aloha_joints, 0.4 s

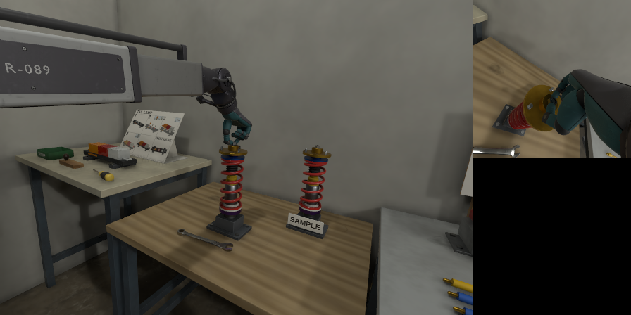R joints 12 94 161 -5 -59 9, 781 -149 317, -2 1 -100, 94 -33 -2, 0, tips 18 34 104, 18 61 105, 7 32 76, -8 29 69, -16 30 59. Torso joints 690. Camera 48 -447 454, 91 35 -22, 37 -93 5
[0.205, 1.648, 0.161, -0.081, -1.029, 0.151, 0.00, 0.018, 0.034, 0.104, 0.018, 0.061, 0.105, 0.007, 0.032, 0.076, -0.008, 0.029, 0.069, -0.016, 0.030, 0.059, 0.690]

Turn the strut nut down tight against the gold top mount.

[0.068, 1.640, 0.210, -0.605, -1.426, 1.241, 0.00, 0.018, 0.039, 0.101, 0.020, 0.053, 0.101, 0.007, 0.032, 0.071, -0.008, 0.028, 0.065, -0.016, 0.031, 0.057, 0.690]
